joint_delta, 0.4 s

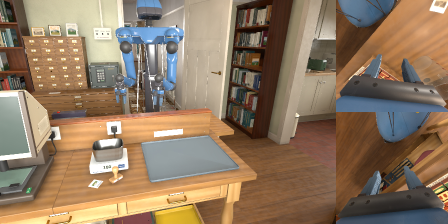R joints 9 -25 137 0 -113 9, 267 -246 95, 0 0 -100, 32 95 0, 65. L joints -20 -5 125 0 -113 -18, 389 103 117, 12 -4 -99, 61 79 4, 57. Torso joints 691. Base. Camera 2057 244 642, -94 -3 -34, -3 100 0

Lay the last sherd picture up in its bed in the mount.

L646359597503508486500 B500500500
